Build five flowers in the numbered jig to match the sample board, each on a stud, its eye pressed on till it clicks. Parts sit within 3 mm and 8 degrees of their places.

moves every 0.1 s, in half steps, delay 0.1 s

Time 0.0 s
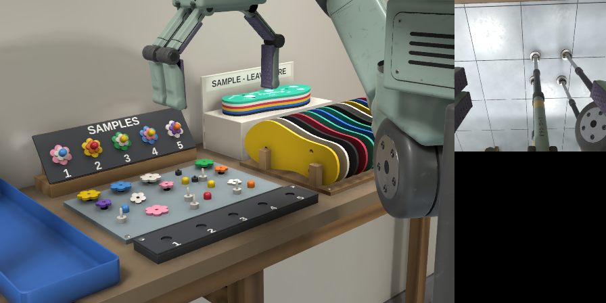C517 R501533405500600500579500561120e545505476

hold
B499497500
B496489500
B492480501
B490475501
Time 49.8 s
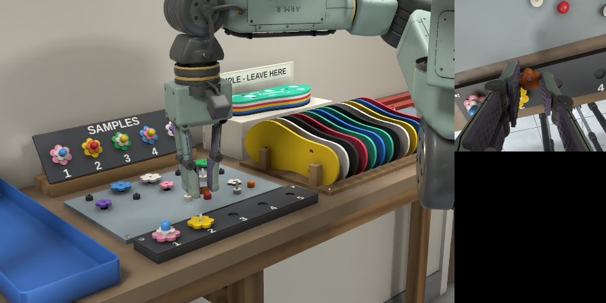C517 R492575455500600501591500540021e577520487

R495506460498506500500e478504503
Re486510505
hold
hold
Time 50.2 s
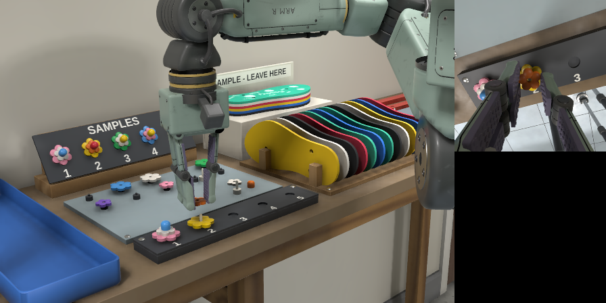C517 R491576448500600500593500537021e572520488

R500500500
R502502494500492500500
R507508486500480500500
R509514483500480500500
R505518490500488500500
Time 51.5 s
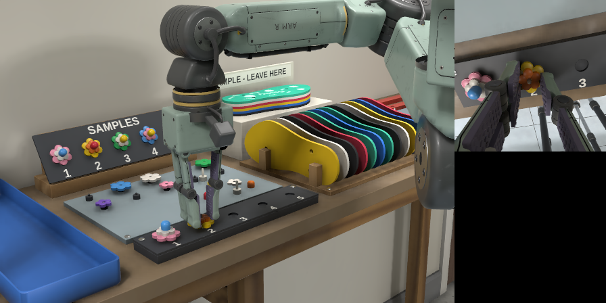C517 R492581446500600500588500547022e571523489

hold
hold
R500498500
R500486500
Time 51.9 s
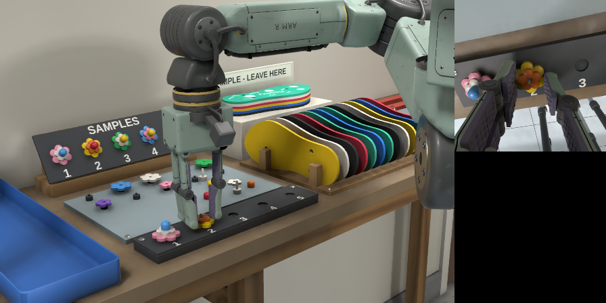C517 R492581446500600500588500547030e571523489

R500474504500500500488
R500474530500504500500
R502482560500508500500
R503492584500512500500
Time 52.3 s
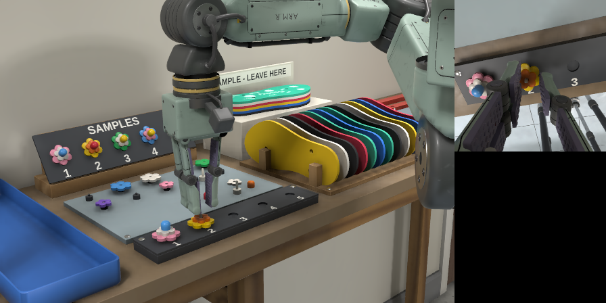C517 R492577449500600500589500546018e572522489

R502500594500512500500
R502506596500512500500
R504510592500512500500
R503510574502510500500
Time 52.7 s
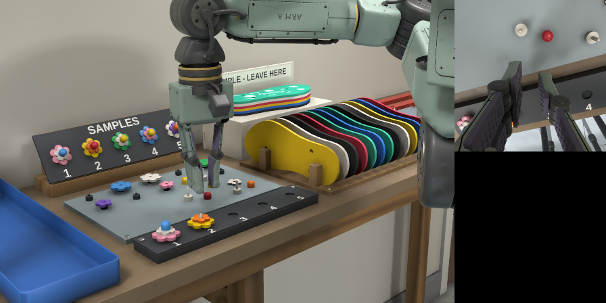C517 R493577468500600499592501538018e580525489

R501512552502508500500
R500508526
hold
hold
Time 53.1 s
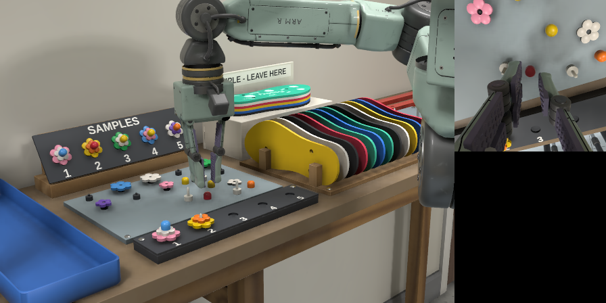C517 R493579478500600499594500534018e582528489

hold
hold
R502520498
R502536498
